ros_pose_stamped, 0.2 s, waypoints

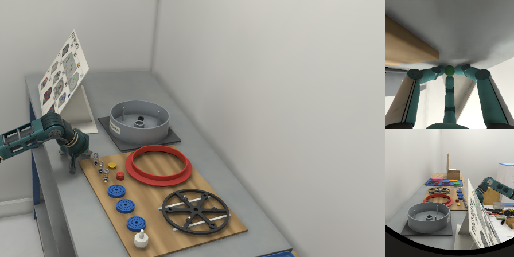R 400 123 22, 21 76 -62, -75 53 39, 17, tips 0 -19 152, 16 9 152, -10 6 149. Base. Camera 108 -1301 945, 40 78 -49, 91 -39 13
pose: {position: {x: 0.4001, y: 0.1232, z: 0.0222}, orientation: {x: -0.341, y: 0.832, z: 0.347, w: 0.267}}
gripper: {position: 0.0169}
thumb: {thumb_x: 0.0000, thumb_y: -0.0193, thumb_z: 0.1518}
index: {index_x: 0.0164, index_y: 0.0095, index_z: 0.1515}
middle: {middle_x: -0.0104, middle_y: 0.0060, middle_z: 0.1492}
base: {forward: 0.0000, left: 0.0000, turn_left: 0.000}

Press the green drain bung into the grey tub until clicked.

pose: {position: {x: 0.4001, y: 0.1232, z: 0.0333}, orientation: {x: -0.340, y: 0.833, z: 0.346, w: 0.266}}
gripper: {position: 0.0021}
thumb: {thumb_x: 0.0000, thumb_y: -0.0117, thumb_z: 0.1487}
index: {index_x: 0.0075, index_y: 0.0035, index_z: 0.1474}
middle: {middle_x: -0.0072, middle_y: 0.0043, middle_z: 0.1474}
